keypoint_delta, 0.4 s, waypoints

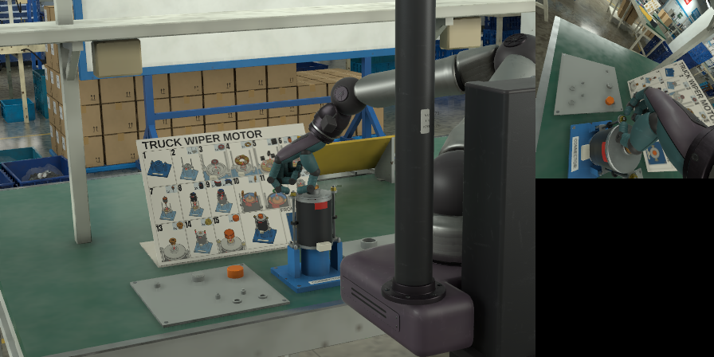R 38 482 1785, -1 100 0, -98 -1 21, 5, tips 17 32 107, 18 61 108, 6 44 74, -10 40 66, -22 40 59. Base. Camera 662, -1 24 97, 100 3 0

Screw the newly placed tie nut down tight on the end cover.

R500503500495500498506500502t500501499i500495501m500500500r500500499l500500500 B500500500
